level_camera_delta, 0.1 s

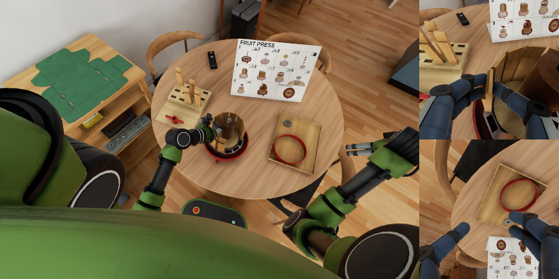R 553 619 252, -3 95 32, -100 0 -9, 55, tips 0 -36 145, 12 36 147, -12 35 147. L 12 708 419, 25 59 77, 93 8 -36, 5, tips 0 10 144, 12 -9 145, -12 -13 146. Base. Camera 1619, 0 90 43, 100 0 0

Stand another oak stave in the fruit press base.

R500500500500500500501t500499500i500500500m500500500 L500506500500500500495t500476487i500517492m500527485 B500500500
